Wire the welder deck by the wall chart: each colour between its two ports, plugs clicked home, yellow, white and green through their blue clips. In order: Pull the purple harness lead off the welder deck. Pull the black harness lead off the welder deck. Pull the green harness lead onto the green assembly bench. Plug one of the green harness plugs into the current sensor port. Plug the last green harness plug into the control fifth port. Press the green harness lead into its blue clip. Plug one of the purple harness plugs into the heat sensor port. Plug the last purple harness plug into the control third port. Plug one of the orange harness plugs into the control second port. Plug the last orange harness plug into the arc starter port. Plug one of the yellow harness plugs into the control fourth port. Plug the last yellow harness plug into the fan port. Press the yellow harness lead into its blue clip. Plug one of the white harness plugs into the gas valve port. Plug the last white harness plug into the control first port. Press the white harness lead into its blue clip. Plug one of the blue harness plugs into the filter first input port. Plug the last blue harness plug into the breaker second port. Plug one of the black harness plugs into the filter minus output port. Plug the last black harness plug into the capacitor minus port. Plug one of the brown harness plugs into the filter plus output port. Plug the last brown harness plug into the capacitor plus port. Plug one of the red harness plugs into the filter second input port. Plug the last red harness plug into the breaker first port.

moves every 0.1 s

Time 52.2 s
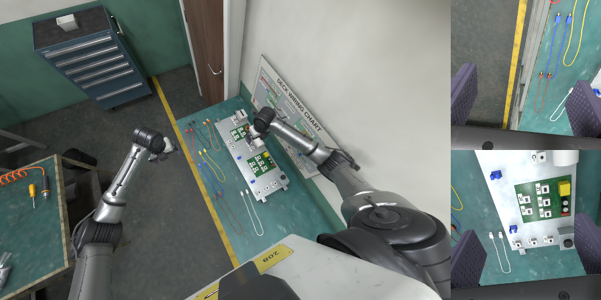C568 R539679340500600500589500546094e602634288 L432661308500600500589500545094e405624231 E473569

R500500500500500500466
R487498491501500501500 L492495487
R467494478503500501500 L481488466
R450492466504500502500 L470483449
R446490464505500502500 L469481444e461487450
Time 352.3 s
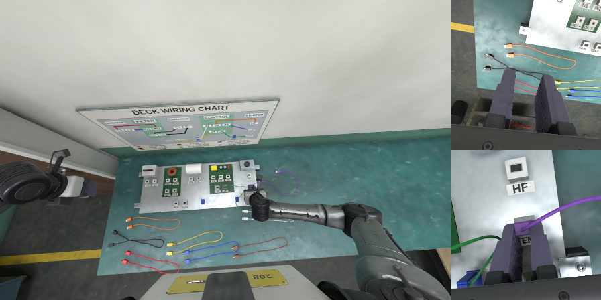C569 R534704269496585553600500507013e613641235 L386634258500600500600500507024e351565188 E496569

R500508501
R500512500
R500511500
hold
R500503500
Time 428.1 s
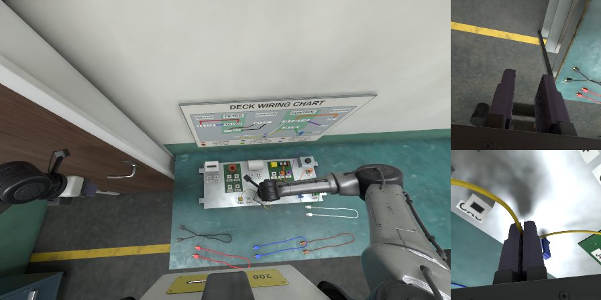C569 R546699266500600500547500588001e618614269 L388631261500600500600500508024e353561191 E496569

R505490495500471500500e502485510
R505497494500470500500e499487511
R504501495500472500500
R503504496499478500500
R503505497499484500500
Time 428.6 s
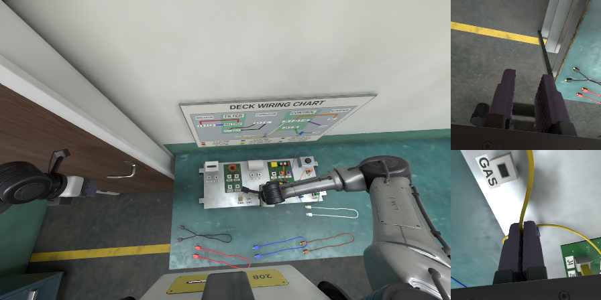C569 R548696263500600500503500600001e618609273 L388631261500600500600500508024e353561191 E496569

R501504498500491500500
hold
R500500500
hold
hold
hold
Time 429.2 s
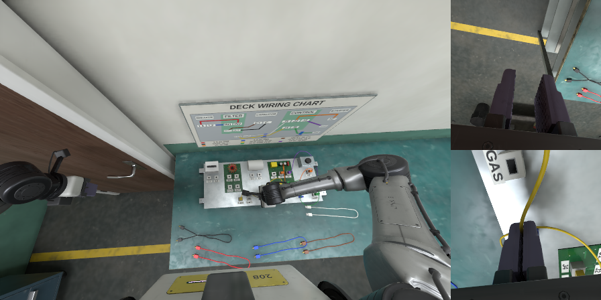C569 R549698263500600500492500600001e617609273 L388631261500600500600500508024e353561191 E496569

R499503500500499500500
R498507500500498500500
R498509499500498500500
R498509499500498500500
R499510499
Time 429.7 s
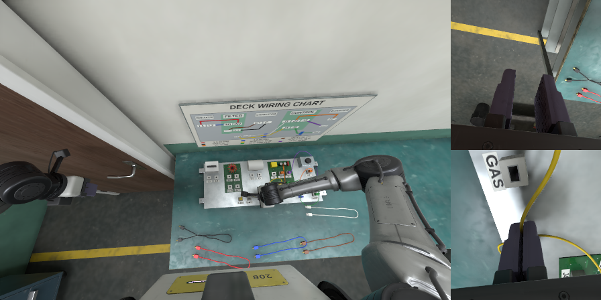C569 R548701263500600500489500599001e616610274 L388631261500600500600500508024e353561191 E496569

R500510500
R500510500
R500509500
R500506498500502500500
R500503496500504500500
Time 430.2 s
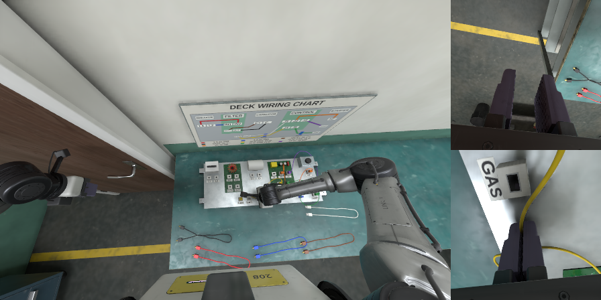C569 R548706262500600500490500599001e614613273 L388631261500600500600500508024e353561191 E496569

hold
hold
hold
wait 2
R500500500500500500513
hold
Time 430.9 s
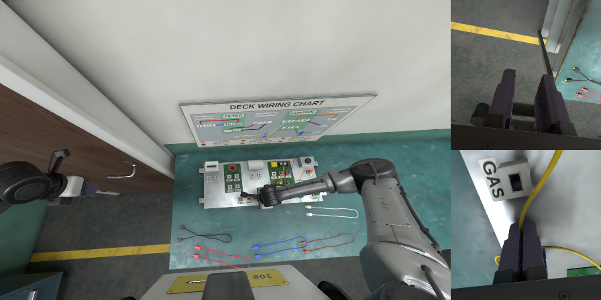C569 R548706261500600500492500600001e615614272 L388631261500600500600500508024e353561191 E496569

hold
hold
hold
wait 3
R500494500
R500487500
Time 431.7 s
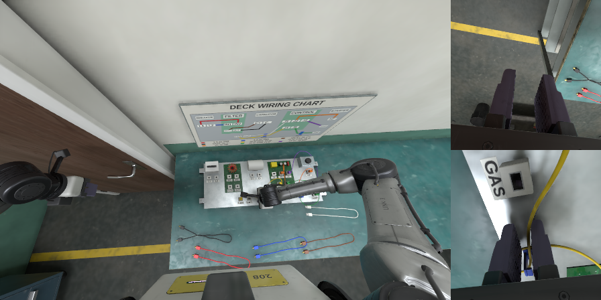C569 R548704261500600500492500600014e615613272 L388631261500600500600500508024e353561191 E496569

R501478500
R504473500e510484503
R515472501e518478499
R523476502
R519486500
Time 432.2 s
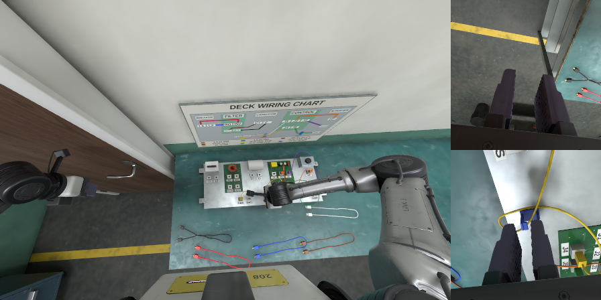C569 R554691262500600500493500600014e623604272 L388631261500600500600500508024e353561190 E496569

hold
R499500500
hold
hold
hold
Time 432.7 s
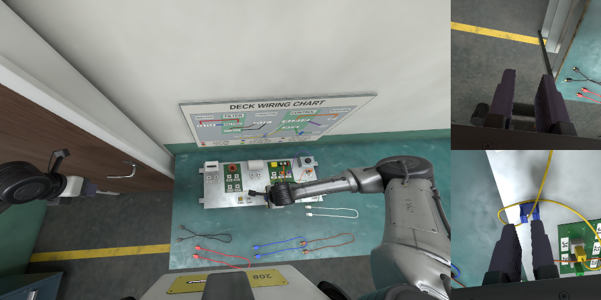C569 R555691262500600500492500600014e624603271 L388631261500600500600500508024e353561191 E496569

R500492500500500500514
R501483500500502499500
R504473499500507497500
R507469498500514496500
R512474495499522494500
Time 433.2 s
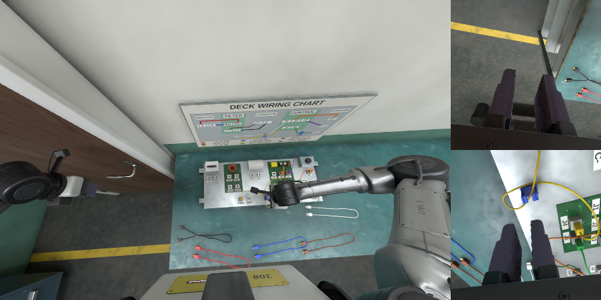C569 R557680261504600500506500600014e628599270 L388631261500600500600500508024e353561191 E496569

R516483493498529491500e508495493
R519491492497533490500e507498492
R519495492496534490500e508499491
R521498492495533491500e510498489
R521498493494533491500
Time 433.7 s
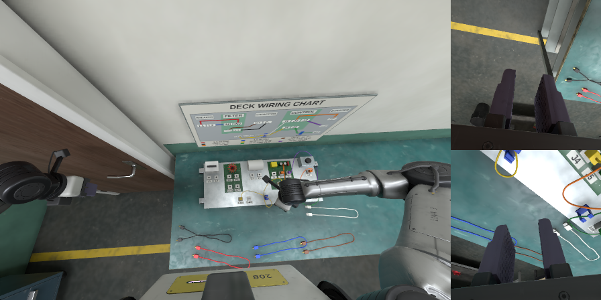C569 R566676258516598489556500583028e633597265 L388631261500600500600500508024e353561191 E496569

R521498493493533492500
R521499493492533493500
R522500492491533495500
R522500493491533496500
R523500493491533496500
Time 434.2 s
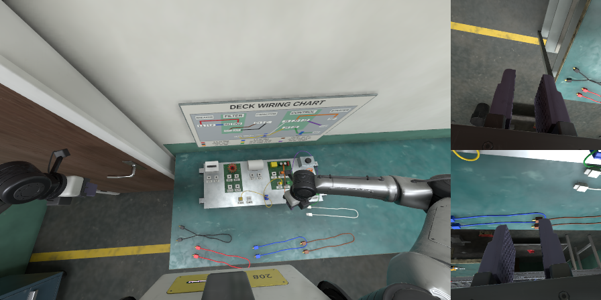C569 R578675254512592463595500532028e641593255 L388631261500600500600500508024e353561190 E496569

R523500493490533497500
R525500493490533499500
R526501493490533501500
R528501493490533502500
R528502493490533503500
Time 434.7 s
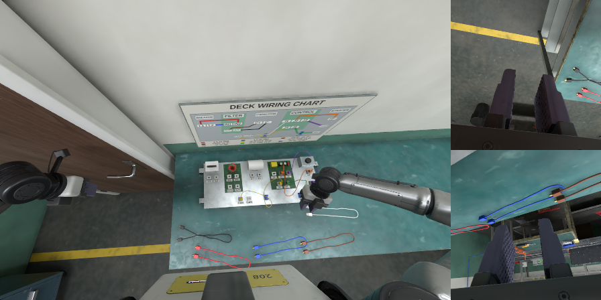C569 R590676251488584447598500478028e650586241 L388631261500600500600500508024e353561191 E496569

R530502492490533504500
R531502492491533505500
R533503491492533505500
R534504491493533506500
R534506491494533508500
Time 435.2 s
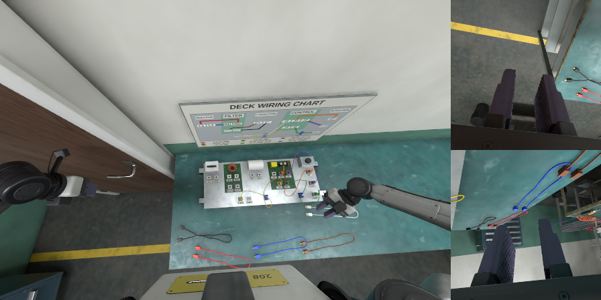C569 R608677246447572456564500423028e655577227 L388631261500600500600500508024e353561190 E496569

R532508491494533509500
R528513491495533510500
R523516493497532509500
R514513496498522506500
R505507499499511502500
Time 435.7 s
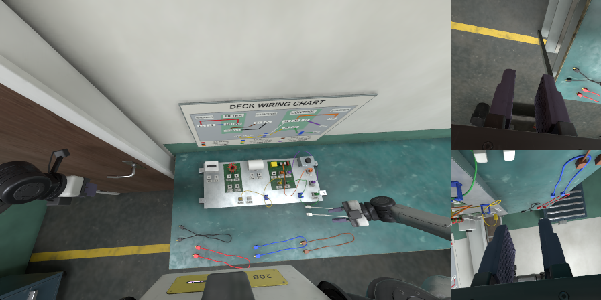C569 R620683243422560484520500402028e655578224 L388631261500600500600500508024e353561191 E496569

R500504501500505501500
R500504500500504501500
R499505499500503501500
R499505500500503501500e499507495
R500504500500503501500e500508490
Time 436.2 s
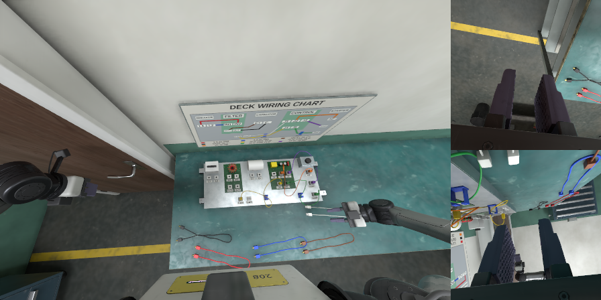C569 R620685243420559489514500401028e655580224 L388631261500600500600500508024e353561191 E496569

R502504498500504501500e500508487
R501505499500504502500e500508488
R501503500500504502500e500507490
R500504500500504501500
R502503499500504500500e499505491
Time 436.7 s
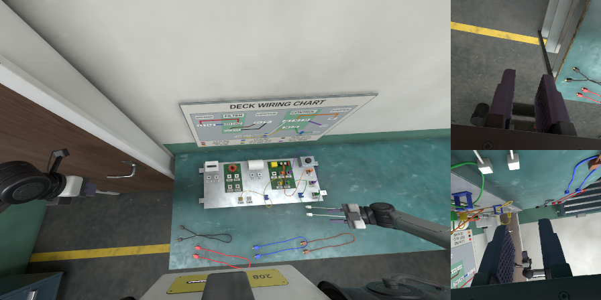C569 R620687243418557494507500400028e655583219 L388630261500600500600500508024e353561190 E496569

R502504500500504501500e499507491
R501505498500504501500e499507491
R500504500500504501500e499507492
R501505500500504501500e498508491
R498514500500508503500e495519485
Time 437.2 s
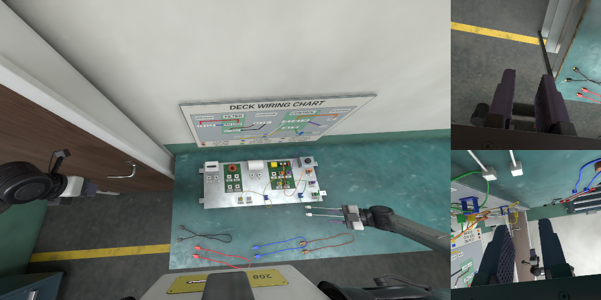C569 R621691243417556500500500400028e654588214 L388631261500600500600500508024e353561191 E496569

R496519499500511504500e493526480
R497514498500508502500e495518485
hold
hold
R500500500500500500500
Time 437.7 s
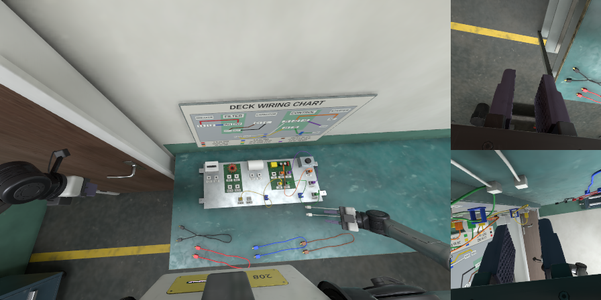C569 R620695243416554508490500400028e653594208 L388631261500600500600500508024e353561190 E496569

R497501500
R490505502500499501500
R483511503500498500500e494517492
R478519503500498500500e489527487
R479523503500497500500e485533486
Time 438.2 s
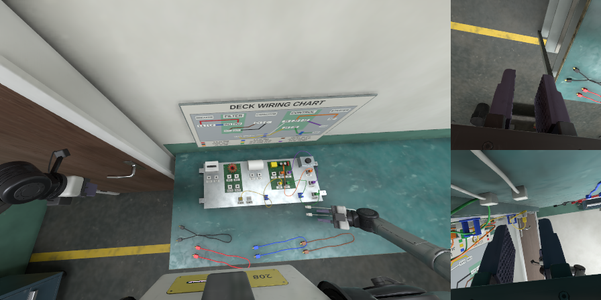C569 R613700243415553506493500400028e650601206 L388631261500600500600500508024e353561191 E496569

R485522504e485531490
R491519503500498500500
R496515500
R498511500
hold
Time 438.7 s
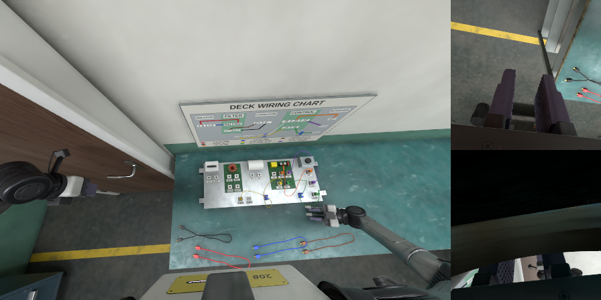C569 R609708244415552504496500400028e645612203 L388631261500600500600500508024e353561191 E496569

R500503500
hold
hold
R500503500500500499472
hold
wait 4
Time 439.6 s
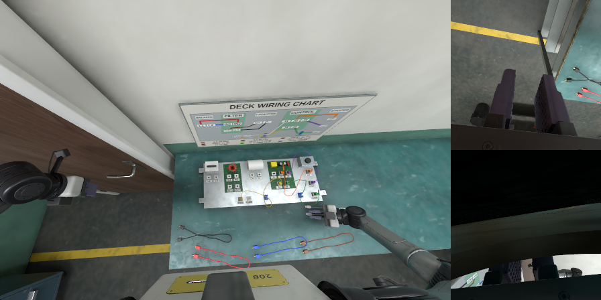C569 R610708244415552504495500400014e644612203 L388631261500600500600500508024e353561191 E496569

hold
hold
hold
hold
R498496500500494499500
R496488498500487499500
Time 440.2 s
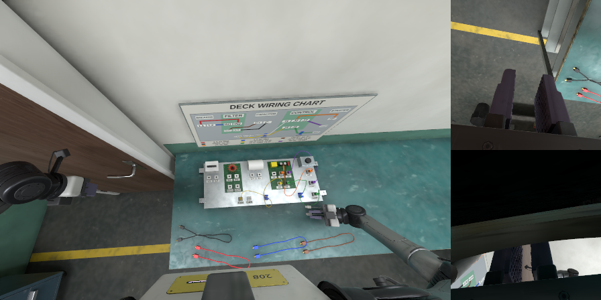C569 R609708244415553501499500400013e645612204 L388631261500600500600500508024e353561191 E496569

R493477496500480499500
R492470493500474498500
R488466489501469497500
R484463486502467496500
R478462482503467495500
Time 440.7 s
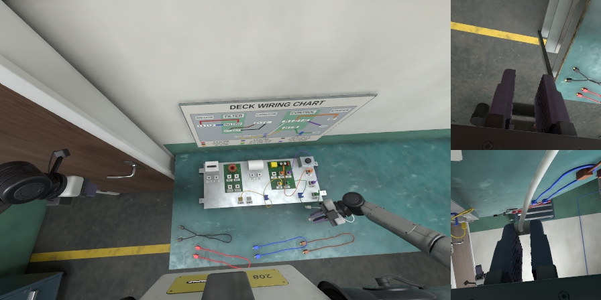C569 R603691238429558460549500413013e651598212 L388631261500600500600500508024e353561191 E496569

R473462480505469492500
R463466482509473488500
R454470486514479484500
R449477492518488483500
R449484498520496483500
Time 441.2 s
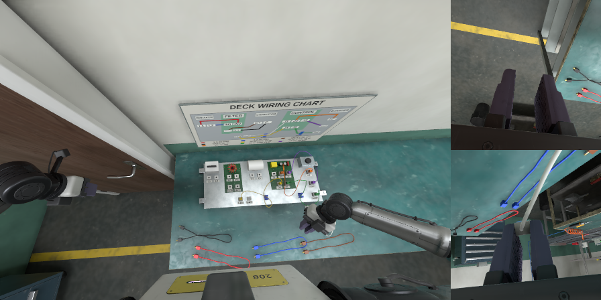C569 R584676231462579453577499437013e654588218 L388631261500600500600500508024e353561191 E496569

R449494507522500482500
R448505517524501481500
R447510526525501480500
R449509532523500481500
R453508535522497482500
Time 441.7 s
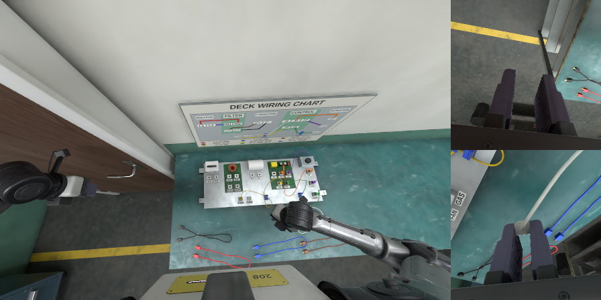C569 R555677242494600494578501437013e637623215 L388631261500600500600500508024e353561191 E496569

R459510534522493483500
R465514528521487484500
R471521520520480486500
R477525513519475489500e478513515
R481526507518472492500e490505513
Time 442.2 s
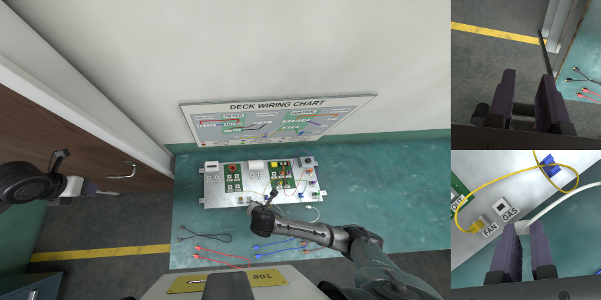C569 R539687253512594532593500464013e614644222 L388631261500600500600500508024e353561191 E496569

R485523507516471495500e498499511
R488520510514472497500e503496511
R491515513510476499500e506493513
R495510514506481500500
R498506511503488500500
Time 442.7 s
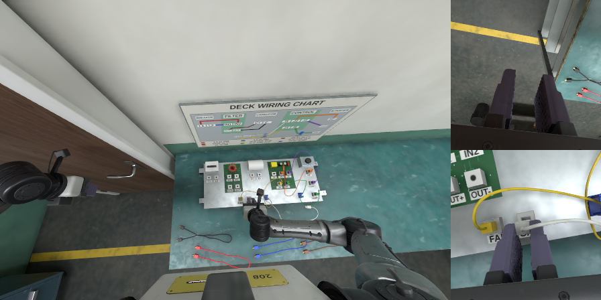C569 R533695258497585552600500505013e615642229 L388631261500600500600500508024e353561191 E496569

hold
hold
R499500499500500500500
R500500500
R500503500
R500508500
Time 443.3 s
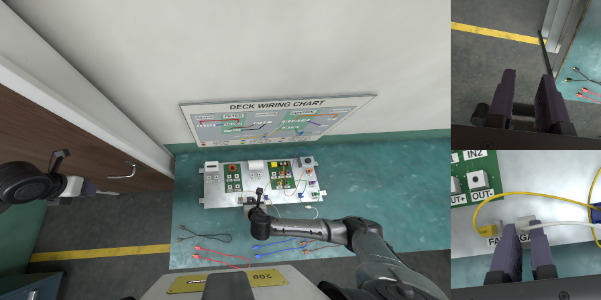C569 R533696259496585553600500508013e615641230 L388631261500600500600500508024e353561191 E496569

R499511500
R499510500
R500507500
R501506500
R501506500
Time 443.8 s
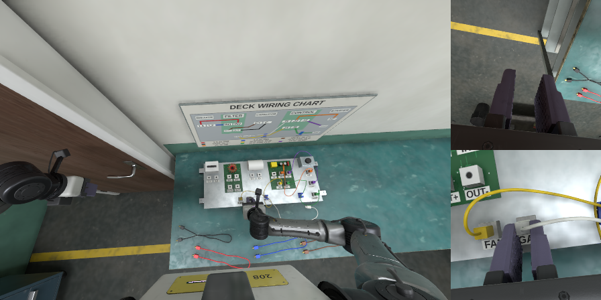C569 R533699259496585553600500508013e614642229 L388631261500600500600500508024e353561191 E496569

R500508500
hold
R499506500
hold
hold
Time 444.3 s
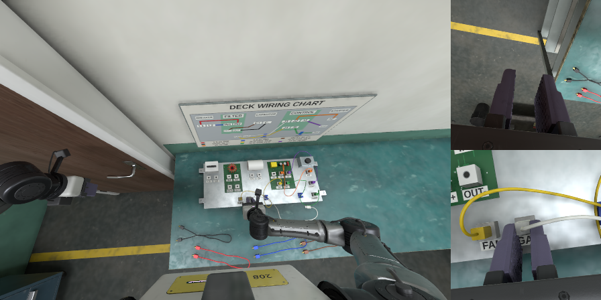C569 R533700259496584554600500507013e614642228 L388631261500600500600500508024e353561191 E496569

R500509500
R500511500
R500510500
hold
R500505500
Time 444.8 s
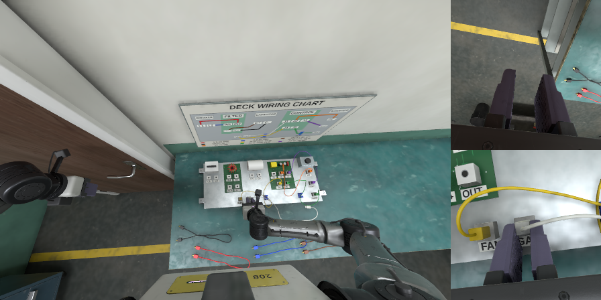C569 R533701259496584554600500507013e614643228 L388631261500600500600500508024e353561191 E496569

R500501500
R500500500
hold
R500500500500500500500
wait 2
R500499500
R500498500
Re500499504
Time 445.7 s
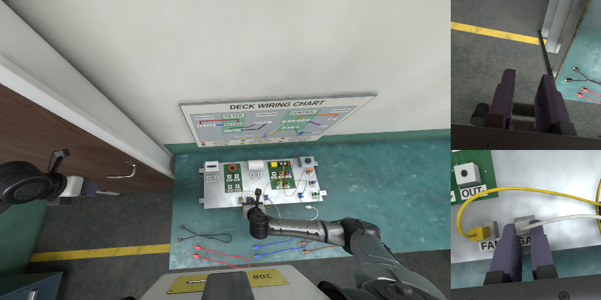C569 R533701259496585553600500508013e614642228 L388631261500600500600500508024e353561191 E496569

hold
hold
R500498500501500500510
hold
hold
hold
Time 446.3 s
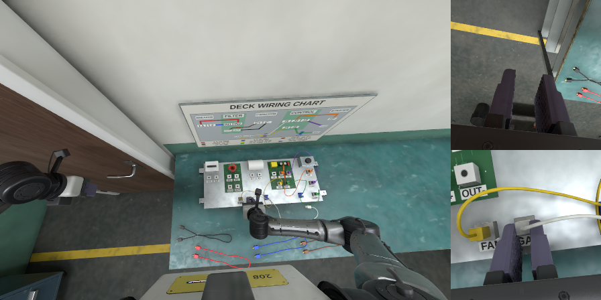C569 R533701259496585553600500508016e614642229 L388631261500600500600500508024e353561191 E496569

hold
hold
R500499499
R500493496
R501486492
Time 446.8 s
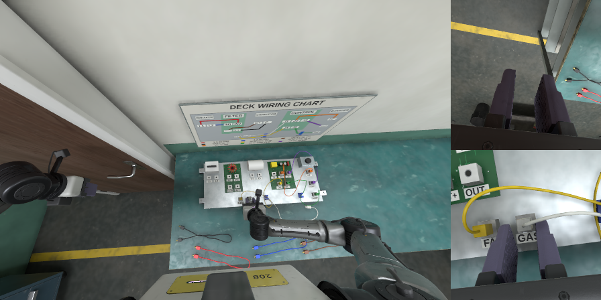C569 R533699258496585553600500508023e614642229 L388631261500600500600500508024e353561191 E496569

R504477487499500500500
R507469485498500500500
R513462485496499500500e518487499
R522461487494499499500e525480502
R538471491492498499500e537466502
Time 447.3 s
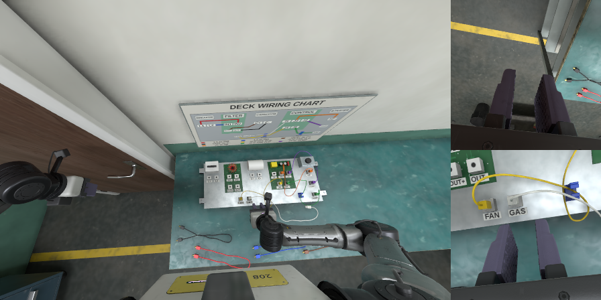C569 R540681251496588547600500509023e622637227 L388631261500600500600500508024e353561191 E496569

R551486493490498499500e547453499
R561497495489497499500e551441497
R565500496489498499500e549433495
R565499495490498499500e543429493
R565496493490498499500
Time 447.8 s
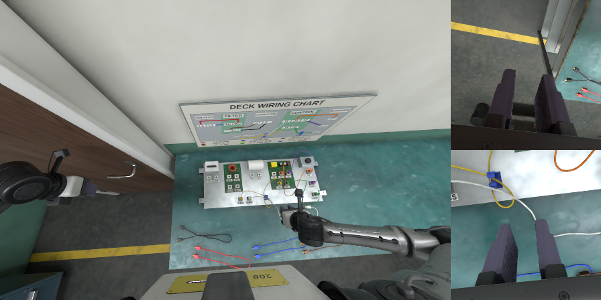C569 R572679248496595530599500513023e646606226 L388631261500600500600500508024e353561190 E496569

R564495491490498498500
R562495491490498498500
R561498491490498499500
R561503492491498499500
R561511493491498498500
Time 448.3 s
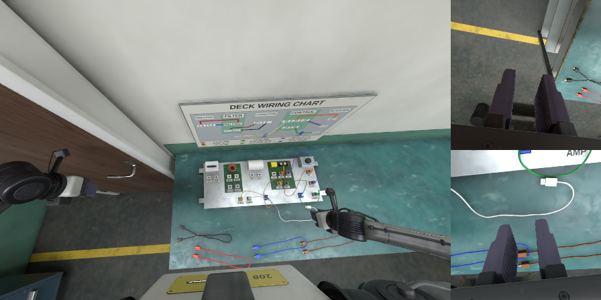C569 R601678245498599515599500516023e656574220 L388631261500600500600500508024e353561190 E496569

R557520494491498498500
R545532495492498499500
R532540496493498499500
R516538498495499499500
R506530500497499499500
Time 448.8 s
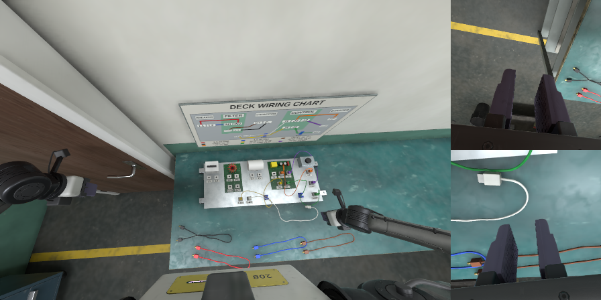C569 R622695243499600501598500520023e656576220 L388631261500600500600500508024e353561191 E496569

R501517500
hold
hold
hold
R500507502499503500500
